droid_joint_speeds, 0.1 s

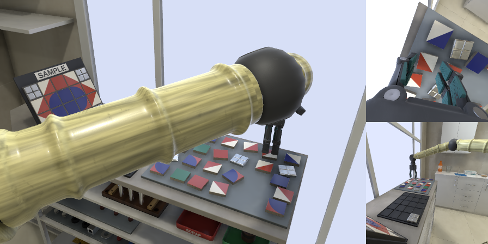R joints 109 58 42 58 -64 -70 -91, 805 -754 58, 0 0 -100, -99 14 0, 57. Torso joints 675. Camera -93 -598 630, 86 13 -50, 15 -99 1

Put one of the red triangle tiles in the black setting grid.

[-0.13, 0.01, 0.01, -0.01, 0.02, 0.20, -0.11, 0.49, -0.001]
